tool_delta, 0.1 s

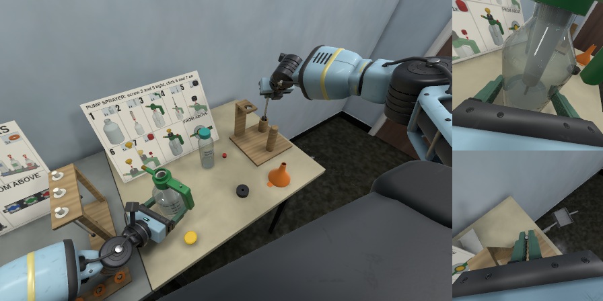R 169 426 692, -7 77 64, 99 0 11, 6. L -175 579 302, 42 36 83, 89 -1 -45, 91. Base. Head -24 47. Camera 1383, 0 74 68, 100 0 0

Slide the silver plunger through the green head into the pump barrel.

R530499461500500500494 L500500500500500500493 E500500
